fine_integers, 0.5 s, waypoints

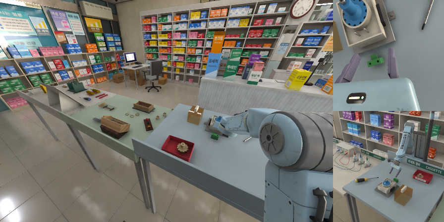R 646 133 85, 71 -11 -70, -16 -99 -1, 68. Base. Camera 20 226 551, 75 39 -53, 46 -89 0
64645,13315,8455,28349,-2352,12037,6797,0,0,0

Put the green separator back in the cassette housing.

62633,16041,7757,28464,-184,13203,6797,-3,4,6
